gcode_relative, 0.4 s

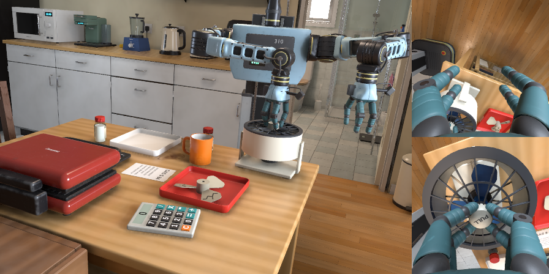R 459 52 161, 1 -2 -100, 88 -47 2, 10, tips 21 -10 128, 19 16 130, -19 16 130, -19 -14 130. L 524 306 204, 0 -1 -100, 98 19 0, 67, tips 18 42 131, 19 -41 131, -19 -42 131, -19 42 131. Base. Camera 1736 30 498, -94 -15 -30, -18 98 6

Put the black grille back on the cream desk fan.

T1 G91 G1 X-0.8 Y-0.7 Z10.6 A0.0 B0.0 C0.0 S89.8
T1 M100 (thumb) 0.8 -74.1 21.4
T1 M100 (index) 0.0 86.5 39.1
T1 M100 (middle) 0.0 85.3 38.8
T1 M100 (ring) -1.0 -87.1 39.5
T2 G91 G1 X-0.6 Y-0.2 Z0.5 A0.0 B0.0 C0.0 S67.7
